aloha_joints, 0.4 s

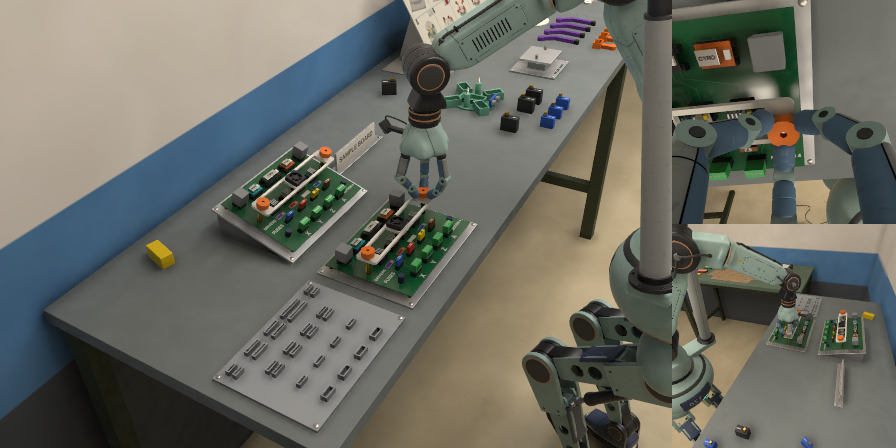R joints -54 17 96 -10 60 168, 285 388 67, -1 1 -100, -33 -94 0, 18, tips 0 -17 146, 14 8 146, -15 9 146. Torso joints 154. Base. Camera -500 1229 820, 64 -50 -59, -65 -76 -6
[-0.939, 0.299, 1.681, -0.170, 1.049, 2.924, 0.13, 0.000, -0.017, 0.146, 0.014, 0.008, 0.146, -0.015, 0.009, 0.146, 0.154, 0.000, 0.000, 0.000]

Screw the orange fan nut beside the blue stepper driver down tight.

[-0.940, 0.300, 1.677, -0.170, 1.053, 2.873, 0.16, 0.000, -0.021, 0.146, 0.017, 0.010, 0.146, -0.018, 0.011, 0.146, 0.154, 0.000, 0.000, 0.000]
